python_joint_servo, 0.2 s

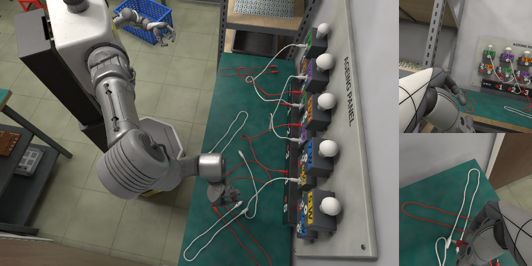R joints 9 117 -72 131 39 -38 -118, 312 -656 937, 65 -26 -71, -76 -18 -63, 0, tips 18 38 122, 19 60 123, 7 48 68, -11 46 61. L joints -31 21 4 140 83 -48 -7, 360 186 940, 17 -84 -52, -90 8 -42, 11, tips 17 -32 122, 18 -70 124, 7 -47 80, -11 -44 71. Torso joints 795. Base. Camera 142 -787 1868, 15 42 -90, 92 -38 -2
right.servo_j([0.159, 2.049, -1.264, 2.278, 0.678, -0.655, -2.055])
right.gripper.move(0.000)
right.move_thumb(0.018, 0.038, 0.122)
right.move_index(0.019, 0.060, 0.123)
right.move_middle(0.007, 0.048, 0.068)
right.move_ring(-0.011, 0.046, 0.061)
left.servo_j([-0.539, 0.363, 0.070, 2.442, 1.442, -0.845, -0.121])
left.gripper.move(0.011)
left.move_thumb(0.017, -0.032, 0.122)
left.move_index(0.018, -0.070, 0.124)
left.move_middle(0.007, -0.047, 0.080)
left.move_ring(-0.011, -0.044, 0.071)
torso.move(0.795)
base.move(0.000, 0.000, 0.000)

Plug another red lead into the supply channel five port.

right.servo_j([0.142, 2.071, -1.345, 2.233, 0.400, -0.530, -1.975])
right.move_thumb(0.019, 0.048, 0.119)
right.move_index(0.021, 0.051, 0.119)
left.move_thumb(0.016, -0.032, 0.122)
left.move_index(0.018, -0.070, 0.123)
